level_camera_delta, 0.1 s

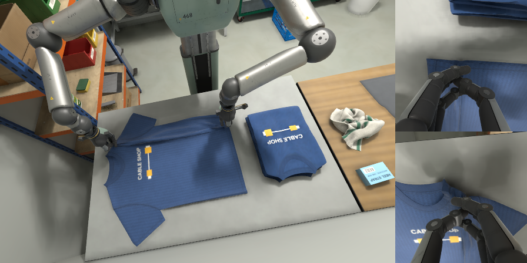R -538 836 336, 0 100 0, -17 0 99, 0, tips 0 5 139, 23 -9 140, 0 14 150, -23 -9 140. L 63 841 440, 0 100 0, 16 0 -99, 0, tips 0 -7 139, 23 8 140, 0 -14 150, -23 8 141. Base. Camera 1709, -9 90 42, 99 10 0

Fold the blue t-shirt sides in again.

R500500500500500500500t500514491i500501500m500475489r500499500 L498512502t500487491i500501500m500526489r500502499 B500500500
